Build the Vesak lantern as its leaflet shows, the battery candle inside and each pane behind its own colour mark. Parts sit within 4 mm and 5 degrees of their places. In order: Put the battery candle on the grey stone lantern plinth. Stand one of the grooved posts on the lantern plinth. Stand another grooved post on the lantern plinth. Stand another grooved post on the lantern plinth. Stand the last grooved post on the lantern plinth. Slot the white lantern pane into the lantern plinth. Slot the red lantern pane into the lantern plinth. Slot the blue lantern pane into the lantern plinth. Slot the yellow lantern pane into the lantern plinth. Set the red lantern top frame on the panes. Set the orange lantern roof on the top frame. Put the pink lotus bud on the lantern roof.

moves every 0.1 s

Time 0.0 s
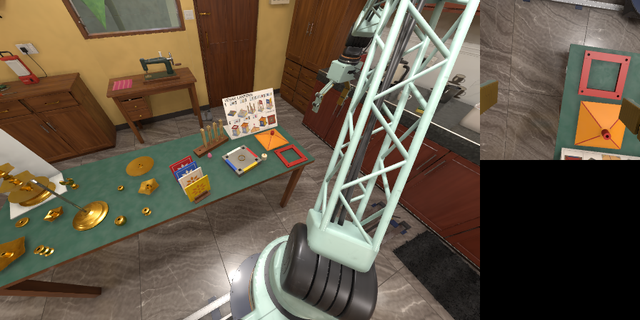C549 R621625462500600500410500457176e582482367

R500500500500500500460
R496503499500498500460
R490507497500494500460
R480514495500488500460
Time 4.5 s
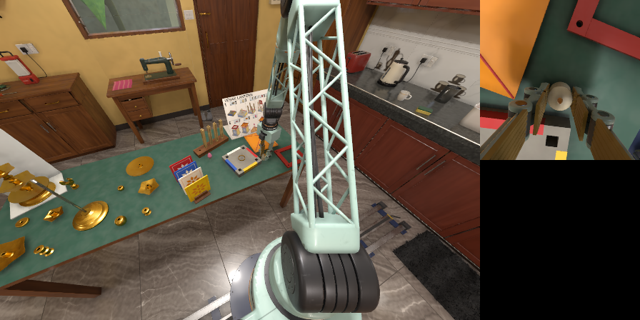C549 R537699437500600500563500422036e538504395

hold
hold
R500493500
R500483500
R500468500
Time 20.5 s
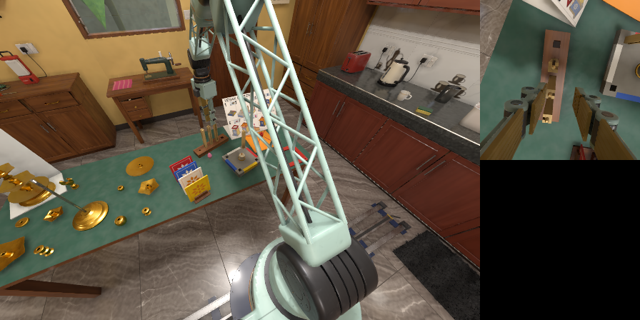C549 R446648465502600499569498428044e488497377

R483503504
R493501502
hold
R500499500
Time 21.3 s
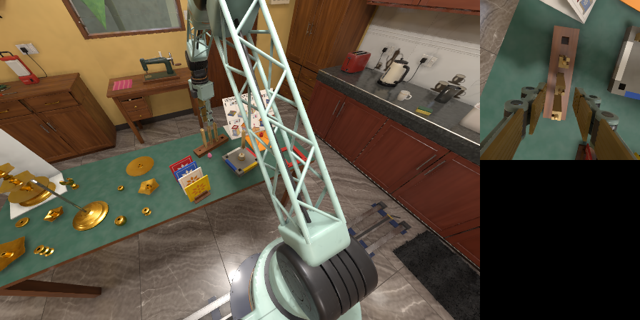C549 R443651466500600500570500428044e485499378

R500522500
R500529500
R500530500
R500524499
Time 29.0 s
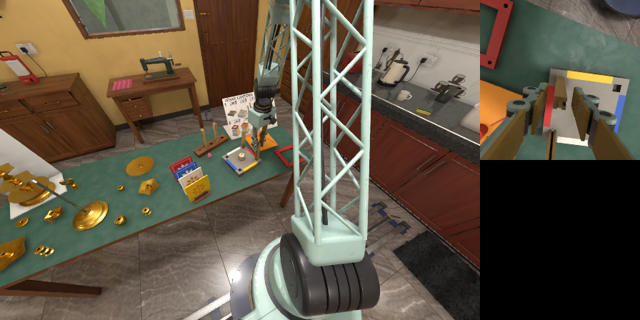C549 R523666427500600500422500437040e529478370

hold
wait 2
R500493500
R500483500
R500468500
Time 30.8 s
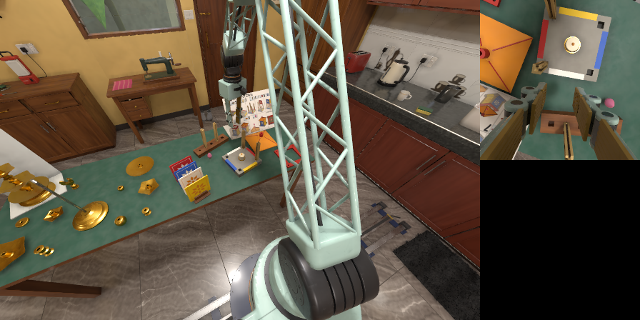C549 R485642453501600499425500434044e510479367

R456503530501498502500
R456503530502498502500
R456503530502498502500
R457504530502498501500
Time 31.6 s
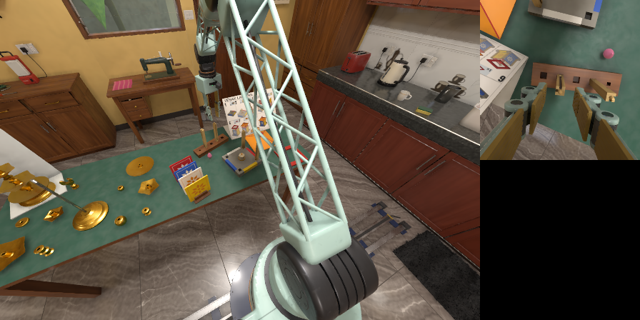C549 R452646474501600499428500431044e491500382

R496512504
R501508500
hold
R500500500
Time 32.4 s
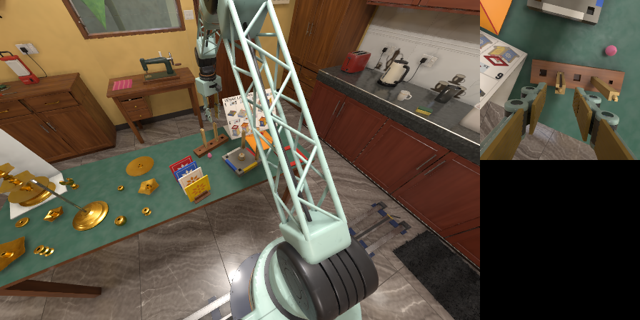C549 R452649475500600500428500430044e491501382

R500506500
R500512499
R500522499
R500529500
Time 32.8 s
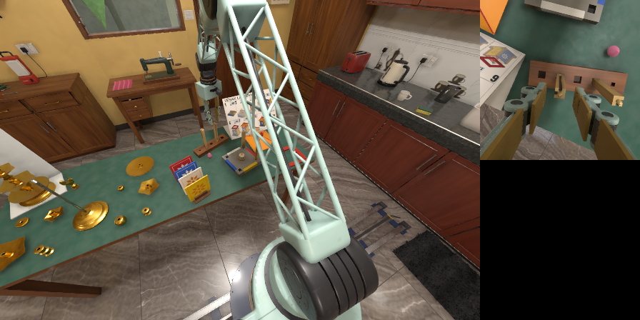C549 R452656474500600500428500430044e490504384

R499529501
R500524500
R500516500
R500510499
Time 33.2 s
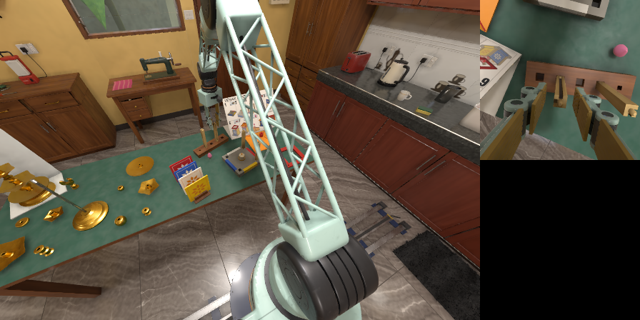C549 R452665475500600500428500430044e488509388

R500505500
hold
hold
R500500499500500500460
R500500500500500500460
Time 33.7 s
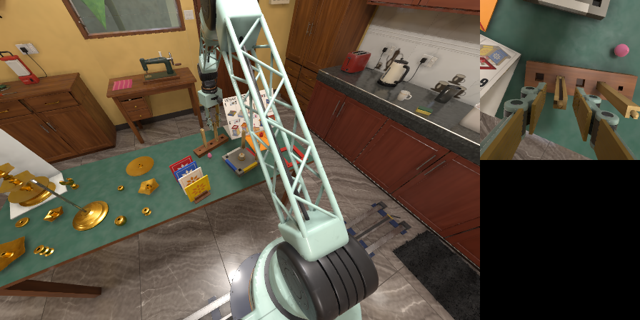C549 R452666474500600500428500430044e488509388

R500500500500500500460
R500500500500500500460
R500500500500500500469
R500500500
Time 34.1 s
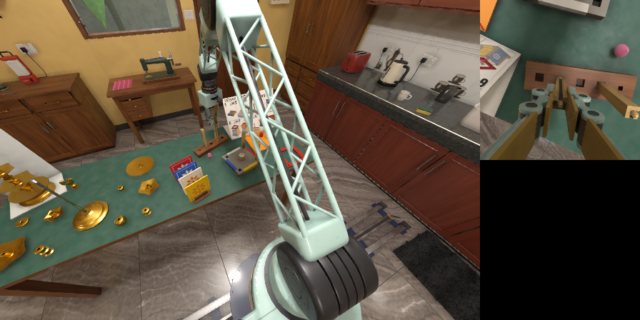C549 R452666475500600500428500430017e488509388

hold
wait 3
R500493500
R500485500
R500477500
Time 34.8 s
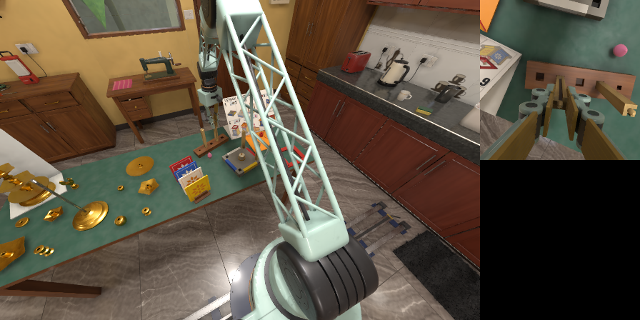C549 R452663474500600500428500430017e489508387

R501475499
R505477490499501500500
R511482479
R516488468500502500500
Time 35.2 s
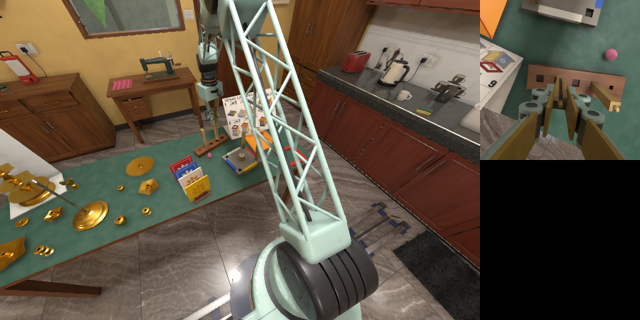C549 R454654470499600501428500431017e492500381

R521490459499503499500
R523493455499503499500
R523493455498503499500
R522494455497503499500
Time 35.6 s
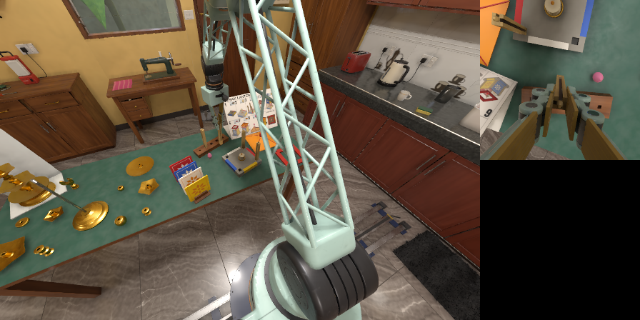C549 R464650452499600503425501434017e497485370

R522494456497503499500
R520497461
R516501467497502499500
R509510479
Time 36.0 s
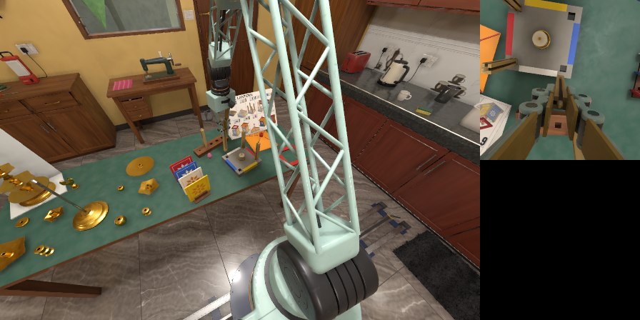C549 R473649435499600502422500437017e502476361

R504516491
R501516499
R500512500
R500505500
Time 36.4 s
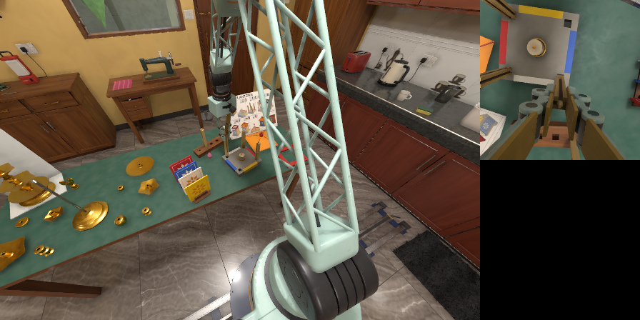C549 R474655432500600499422500437017e501479364

R500502500
hold
hold
hold
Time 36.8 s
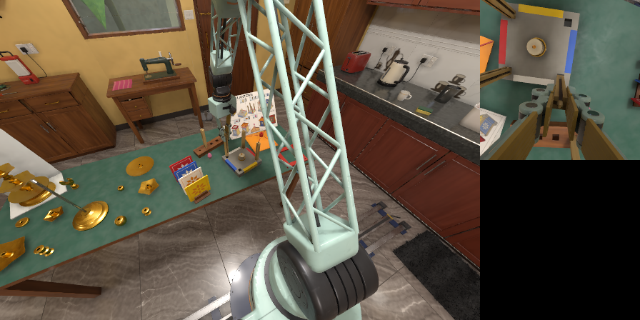C549 R474656432500600500422500437017e501479364

R499502500
R499505500
R499506500
R500506500
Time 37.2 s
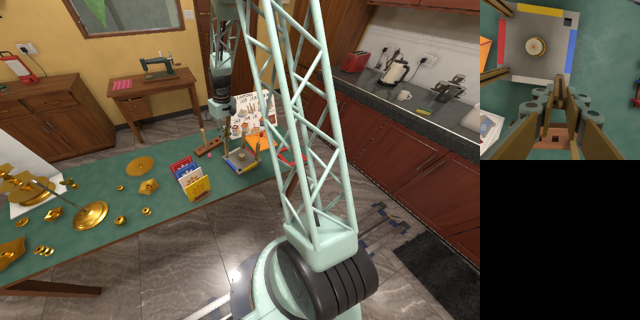C549 R474658432500600499422500437017e500480365

R500505500
R500505500
R500505500
R500506500
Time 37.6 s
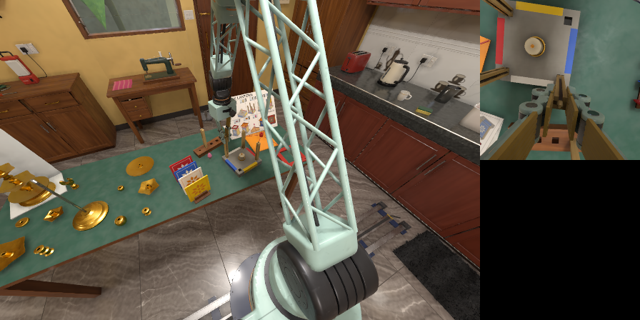C549 R474660433500600500422500437017e500481366

R500506500
R500506500
R500506500
R500506500
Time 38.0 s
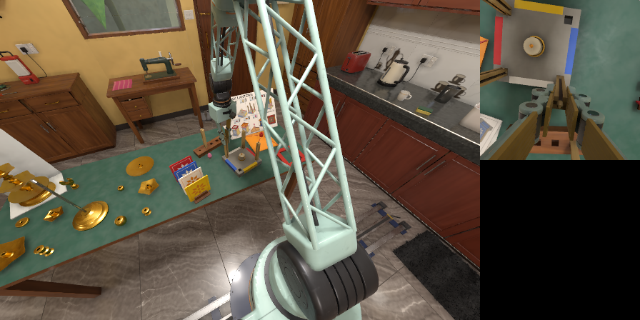C549 R474663432500600499422500437017e499483368

R500505500
R500505500501500500500
R500505500
R500505500
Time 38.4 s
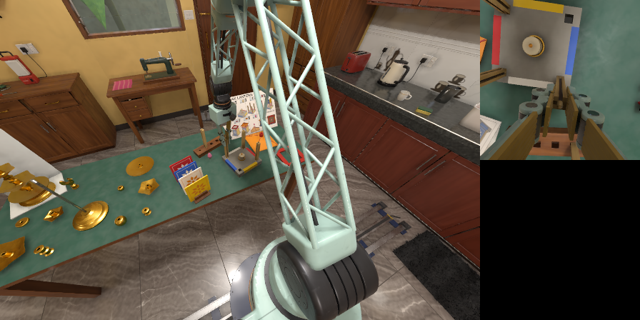C549 R474665432500600500422500437017e499484369

R500504500
hold
R500500500
hold
hold
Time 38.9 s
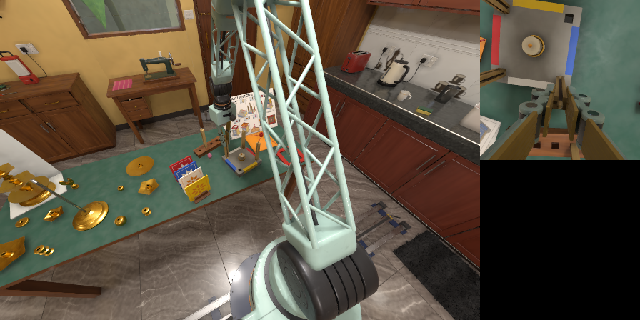C549 R474666432500600500422500437017e499484369

hold
hold
hold
R500500500500500500523
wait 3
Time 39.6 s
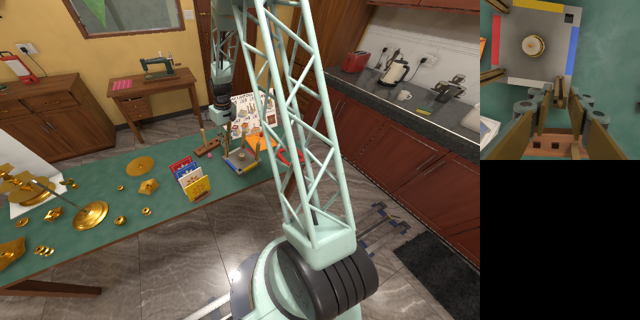C549 R474666432500600500422500437035e499484369

hold
hold
hold
hold
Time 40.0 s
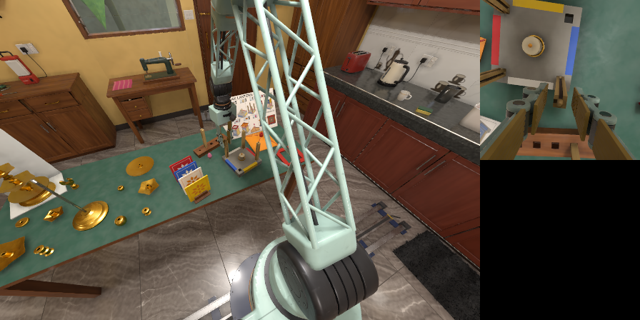C549 R474666432500600500422500437040e499484369

R500492500
R500482500
R500467500
R499459500499500500504
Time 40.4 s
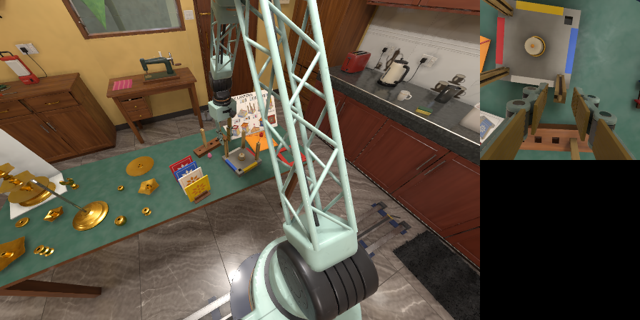C549 R474658432500600501422500437040e501480365

R497459502
R493467505
R480481513499499500500
R466494521499498500500
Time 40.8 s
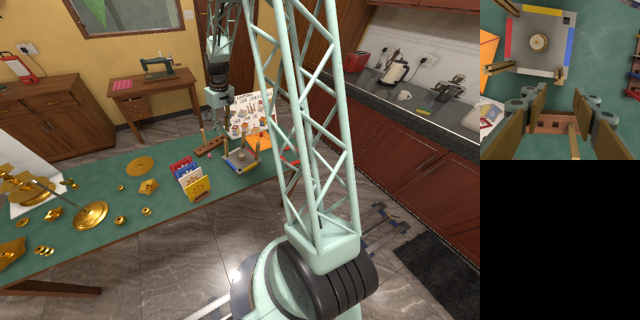C549 R469643435499600500422500437044e501475359

R457504528500497499500
R456509529500497500500
R455510529500497501500
R455511529501497501500
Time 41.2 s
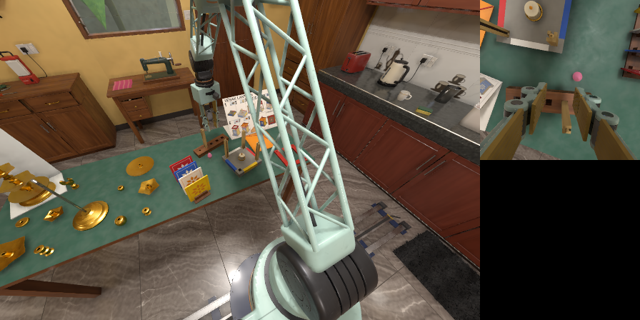C549 R451645447501600499425500434044e490485366

R458510526501497501500
R465508522502497501500
R475506517
R485504510502499502500
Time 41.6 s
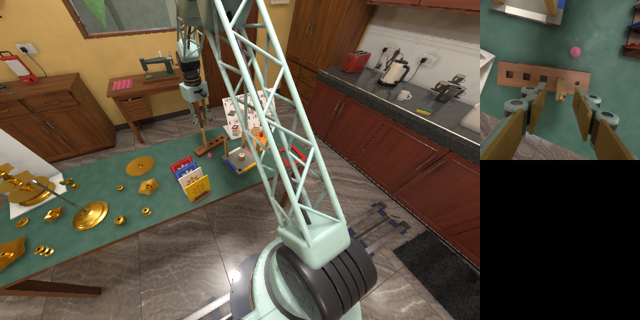C549 R436648456502600499428500431044e481496373

R494502505
hold
hold
hold
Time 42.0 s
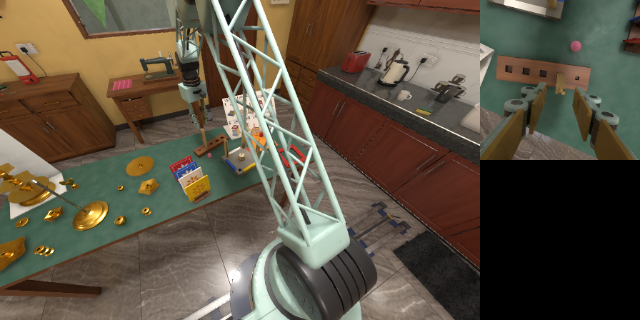C549 R434649457500600500428500430044e481496373

R499505500
R499512500
R499523500
R500530500
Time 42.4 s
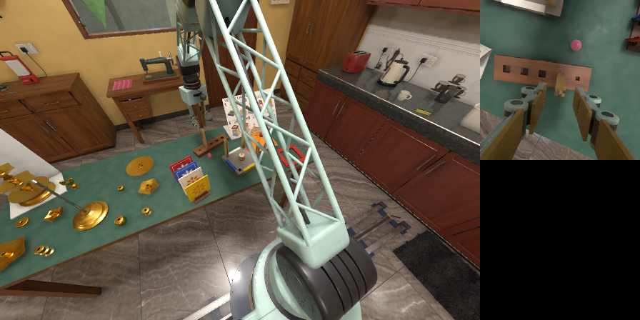C549 R434654457500600500428500431044e479498375

R500529500
R500523500
R500516500
R500511500
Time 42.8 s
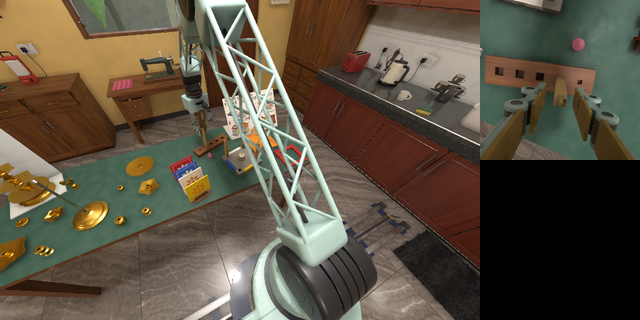C549 R434665457500600500428500431044e478504378

R500505499
hold
hold
R500500500500500500460
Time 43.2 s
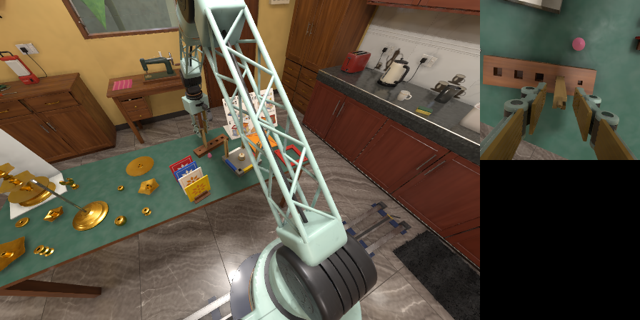C549 R434666457500600500428500431044e477504379

R500500500500500500460
R500500500500500500460
R500499500500500500460
R500500500500500500469
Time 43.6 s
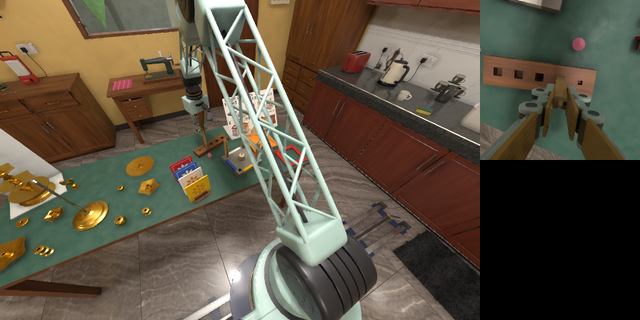C549 R434666457500600500428500431017e477504379

hold
hold
hold
R500493500
R500483500
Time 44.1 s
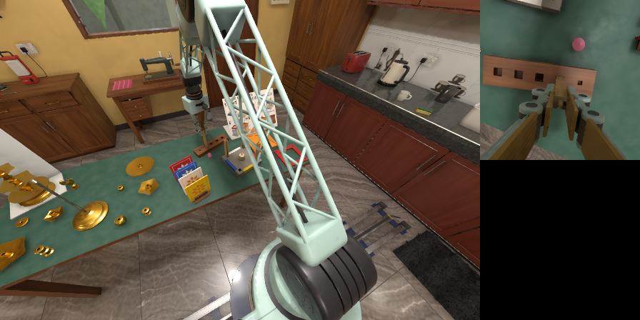C549 R434665457500600500428500431017e478504378

R500471500
R501464499
R503462493499504500500
R507465486499509500500
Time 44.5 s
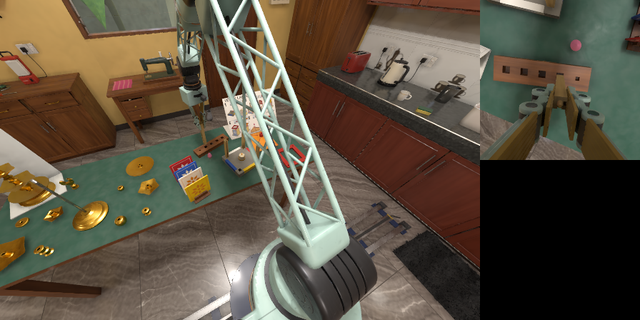C549 R435651456499600501426500432017e481495372

R514477472499517500500
R520488459499524499500
R524496453499528499500
R526500452498530499500
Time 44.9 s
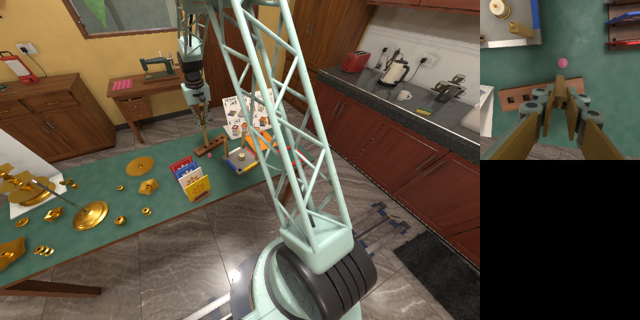C549 R443644440499600502408500460017e487482361

R529503455497530499500
R532503458497530499500
R537502461498531499500
R541502464498532499500
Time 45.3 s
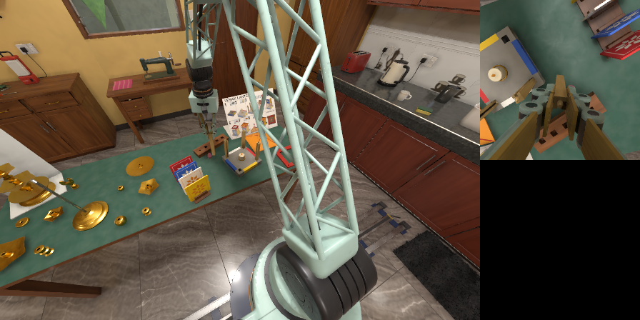C549 R457645422499600502400499506017e494472352

R545503470498531499500
R547503475498530499500
R549503480498530499500
R550502483498529499500
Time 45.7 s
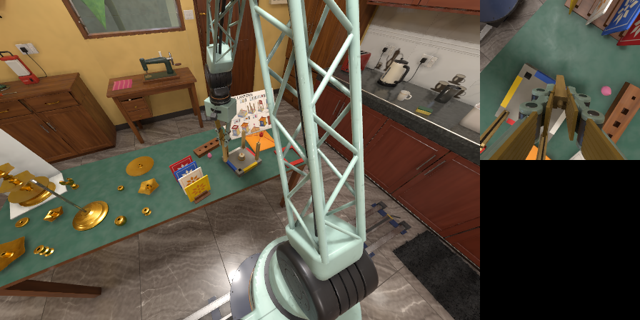C549 R477647411499600501414498550017e505466347

R549505485498527499500
R543507487499524498500
R528513492499516498500
R514518497499508498500
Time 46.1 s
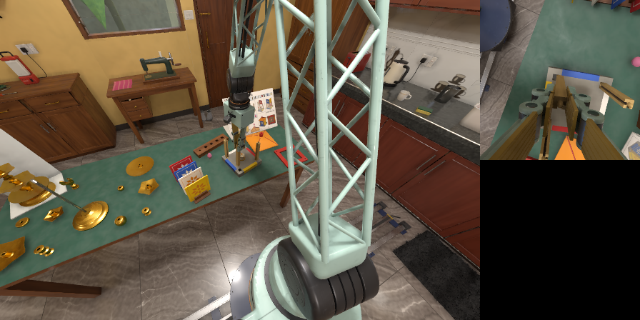C549 R494650406498600501436498577017e514464347

R505518499
R501512500
R500506500
hold
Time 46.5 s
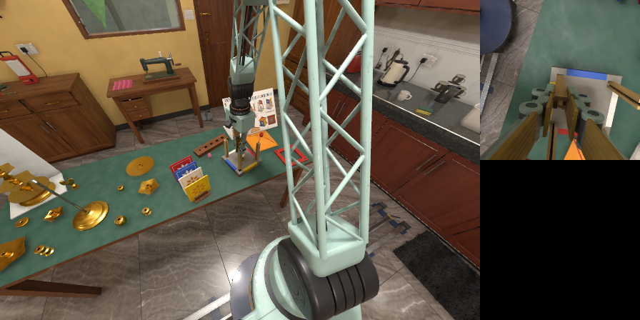C549 R496656405500600500438500578017e513467352

hold
hold
hold
R500502501
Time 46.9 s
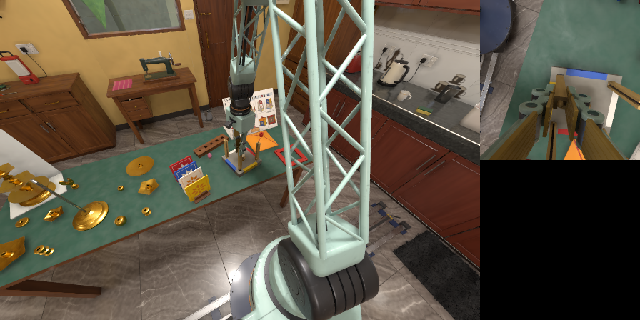C549 R496656405500600500438500578017e513467352

R500505502
R500506502
R500505501
R500505500501500500500
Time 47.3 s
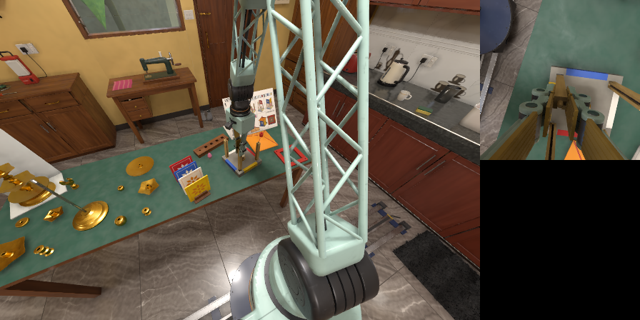C549 R496658406500600500437500578017e512469354

R500506500
R500506500
R500505500
R500505500
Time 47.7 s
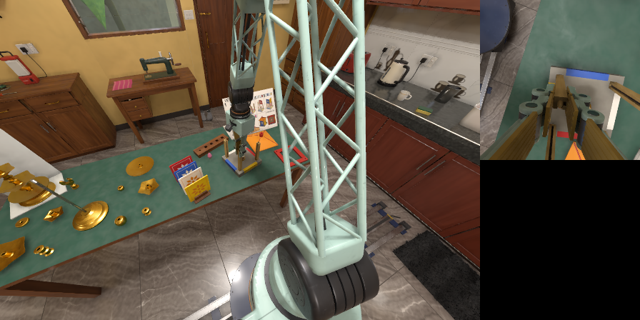C549 R496660406500600500438500578017e512470355

R500506500
R500506500
R500505500
R500505500
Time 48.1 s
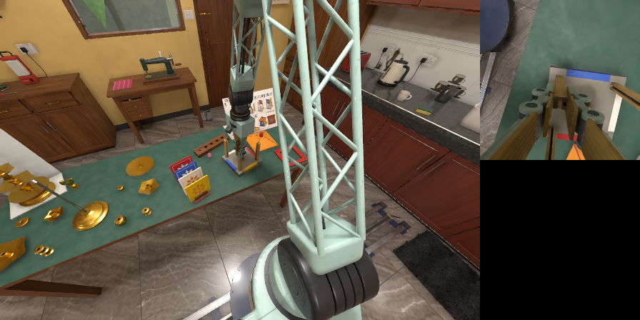C549 R496663406500600500438500578017e511471357

R500506500
R500506500
R500506500
R500504500
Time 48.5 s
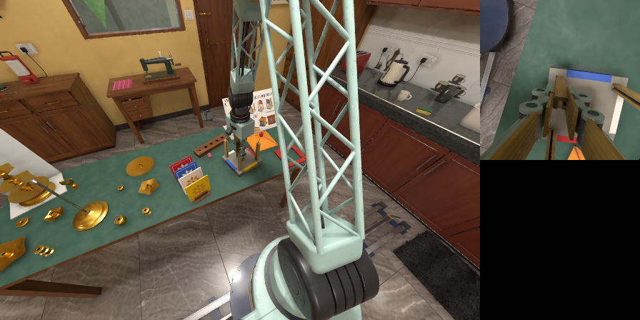C549 R496665406500600500437500578017e511473359

hold
R500500500
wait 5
R500500500500500500523
hold
hold
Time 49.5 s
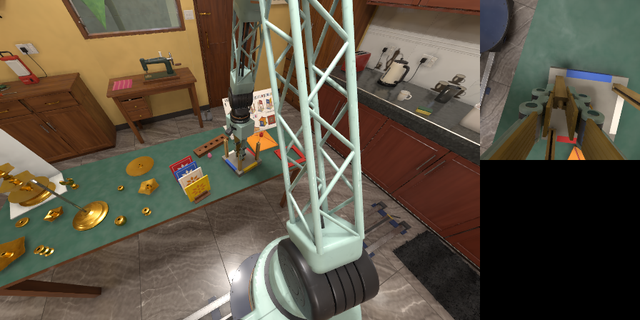C549 R496665406500600500437500578017e510473360

hold
hold
hold
hold
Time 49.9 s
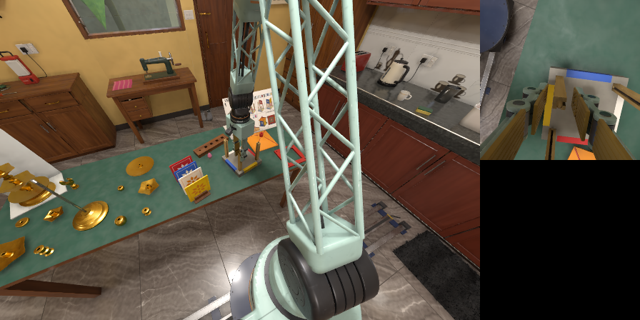C549 R496665406500600500437500578040e510473360

hold
hold
R500493500
R500483500
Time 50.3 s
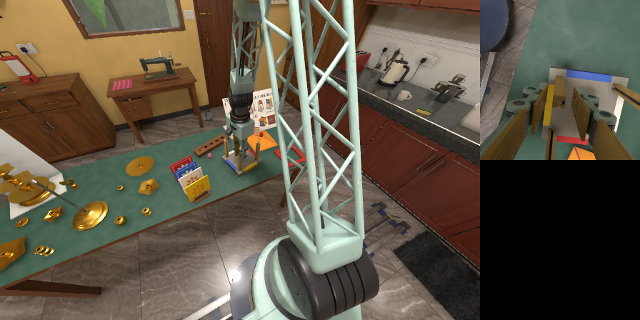C549 R496665405500600500437500578040e511472358

R500468500
R499459500500500500494
R497458498
R492466496
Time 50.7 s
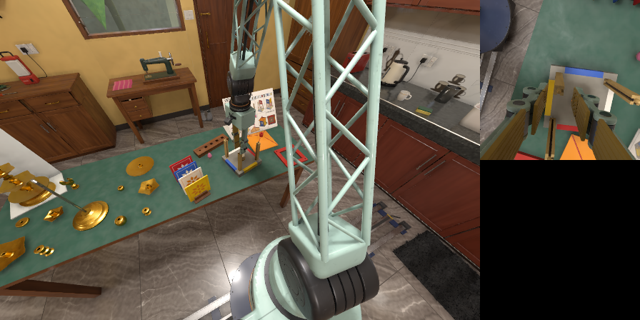C549 R495649405499600501438499578038e514463346

R479480490
R465492484
R456502479499499499500
R453507478
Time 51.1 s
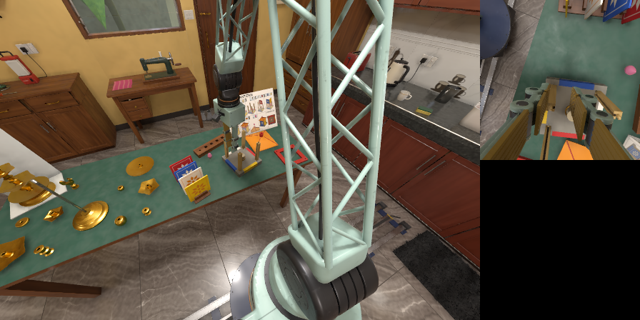C549 R482644399501600501437500578034e508460338

R452508477499499501500
R452509477
R453508476
R453508477499499502500
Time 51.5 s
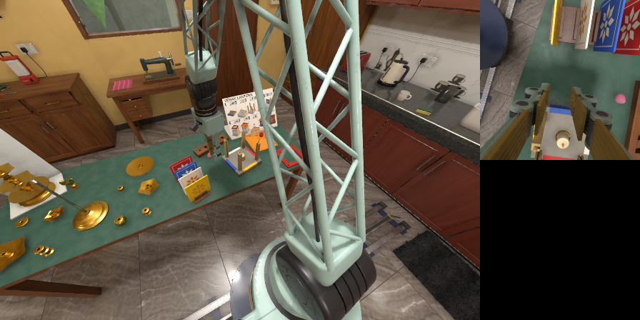C549 R462647389502600501437500577034e495462335

R453508477
R452509477
R452509477
R455508478499499502500
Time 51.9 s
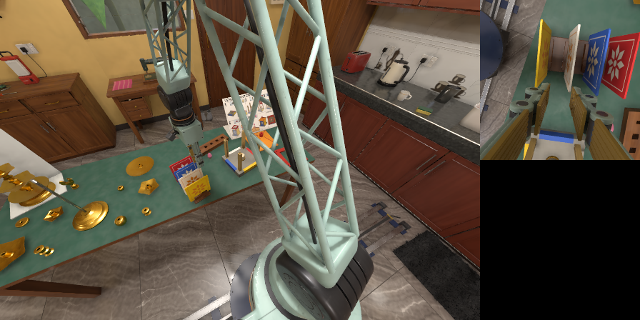C549 R441651379502600501436500577034e481466331

R463510482
R472513486
R485514493
R495513498
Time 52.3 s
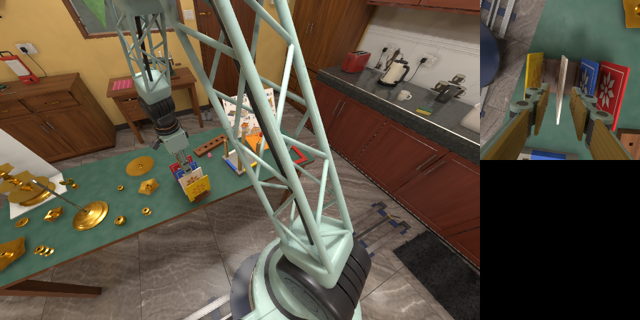C549 R429655372502600501436501576034e472469330

R500508500
R500503500
hold
hold
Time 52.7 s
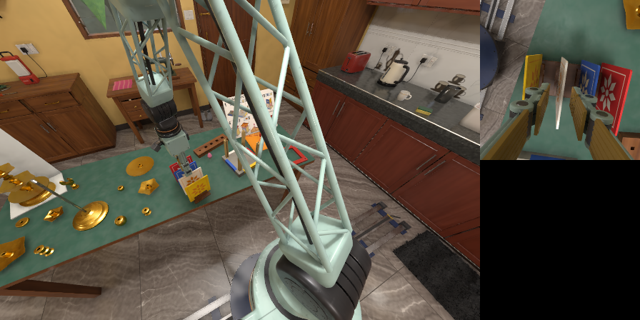C549 R429658372500600500436500576034e471471331

hold
hold
R500507499
R500516498
